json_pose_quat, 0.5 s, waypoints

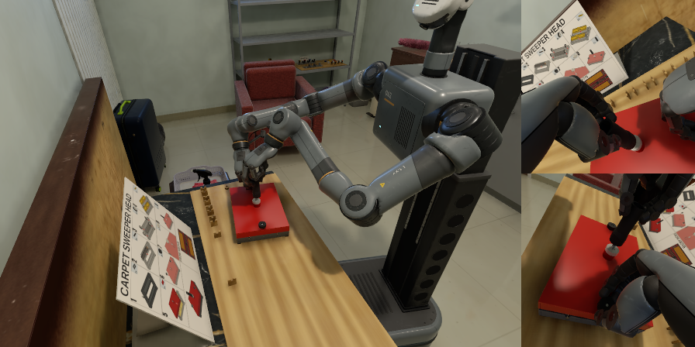R 558 -164 78, -20 4 -98, 22 97 0, 17, tips 17 28 123, 25 61 124, 6 62 124, -14 43 56. L 554 -54 171, 0 1 -100, -93 -36 0, 17, tips 17 -30 123, 25 -64 125, 6 -64 124, -13 -42 57. Base. Camera 633 766 748, -10 -82 -56, -99 13 -3
{"right": {"position": [0.558, -0.164, 0.078], "rotation": [0.102, -0.112, -0.988, -0.011], "gripper": 0.017, "thumb": [0.017, 0.028, 0.123], "index": [0.025, 0.061, 0.124], "middle": [0.006, 0.062, 0.124], "ring": [-0.014, 0.043, 0.056]}, "left": {"position": [0.554, -0.054, 0.171], "rotation": [0.003, -0.824, 0.567, 0.002], "gripper": 0.017, "thumb": [0.017, -0.030, 0.123], "index": [0.025, -0.064, 0.125], "middle": [0.006, -0.064, 0.124], "ring": [-0.013, -0.042, 0.057]}, "base": [0.000, 0.000, 0.000]}

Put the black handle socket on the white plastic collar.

{"right": {"position": [0.558, -0.164, 0.077], "rotation": [0.103, -0.112, -0.988, -0.010], "gripper": 0.002, "thumb": [0.018, 0.037, 0.121], "index": [0.025, 0.057, 0.123], "middle": [0.006, 0.055, 0.121], "ring": [-0.013, 0.043, 0.056]}, "left": {"position": [0.554, -0.053, 0.162], "rotation": [0.002, -0.821, 0.571, -0.014], "gripper": 0.002, "thumb": [0.019, -0.042, 0.120], "index": [0.024, -0.057, 0.123], "middle": [0.006, -0.059, 0.122], "ring": [-0.013, -0.041, 0.057]}}
